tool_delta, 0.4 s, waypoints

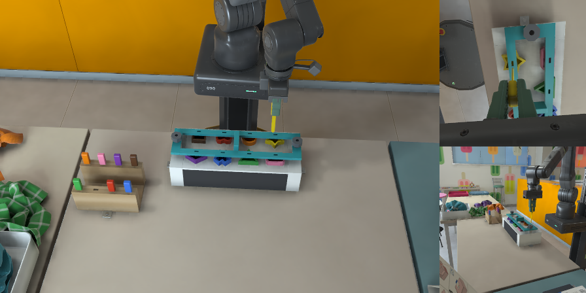R 144 920 970, 2 100 0, -6 0 -100, 11. Base. Camera 1125, 0 74 67, 100 0 0

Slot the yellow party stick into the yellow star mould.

R506501509500504500497 B500500500
